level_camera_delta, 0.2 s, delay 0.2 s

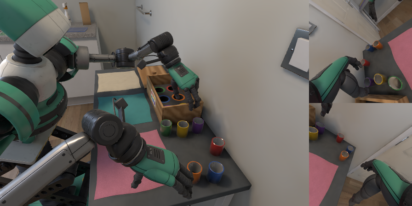R 19 395 244, 0 100 0, 100 0 5, 96, tips 15 -12 123, 21 106 124, 4 106 125, -13 107 122, -28 104 102. L 116 364 545, 22 97 14, -57 1 82, 64, tips 15 -7 124, 24 -86 125, 6 -87 125, -10 -40 66, -21 -39 60. Base. Camera 1312, 1 56 83, 100 -2 0

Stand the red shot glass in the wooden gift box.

R500500500 L547524460503523495499t500500500i500500500m500500500r500500500l500500500
